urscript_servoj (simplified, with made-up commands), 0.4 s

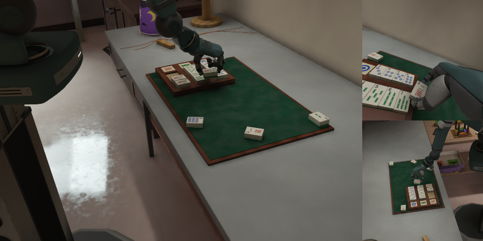R joints -29 40 124 -27 28, 506 275 948, 1 32 -95, 99 12 5, 25, tips 15 19 124, 15 74 125, 7 44 67. Torso joints 747. Base. Camera 489 -762 1412, -7 84 -53, 100 5 -6
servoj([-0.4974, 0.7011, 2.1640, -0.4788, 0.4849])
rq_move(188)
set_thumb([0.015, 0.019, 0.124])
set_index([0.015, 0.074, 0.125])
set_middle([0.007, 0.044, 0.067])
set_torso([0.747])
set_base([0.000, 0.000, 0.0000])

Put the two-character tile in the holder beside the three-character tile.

servoj([-0.7022, 0.6666, 2.3532, -0.7066, 0.4408])
rq_move(228)
set_thumb([0.015, 0.030, 0.122])
set_index([0.016, 0.063, 0.124])
set_middle([0.007, 0.044, 0.063])
set_base([0.000, 0.000, -0.0004])
